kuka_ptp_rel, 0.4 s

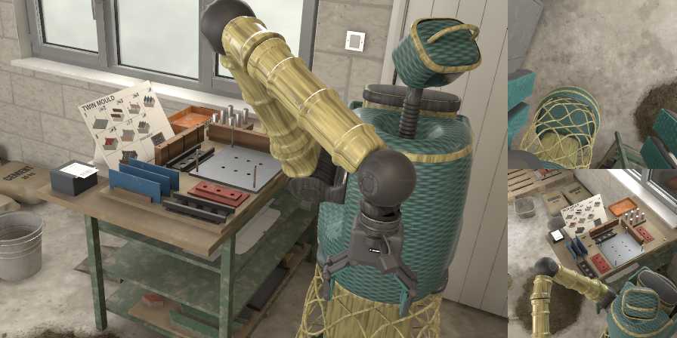R joints 152 22 45 109 -37 -69 52, 617 -40 1084, 0 1 -100, 2 -100 -1, 112. Torso joints 487. Base. Camera 1346 -58 1654, -87 -23 -43, -28 96 5

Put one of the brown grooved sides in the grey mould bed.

PTP_REL {A1 0.07, A2 0.08, A3 -0.07, A4 0.11, A5 -0.03, A6 0.01, A7 -0.02}
SET_base({forward -49.7, left -2.9, turn_left 7.02})
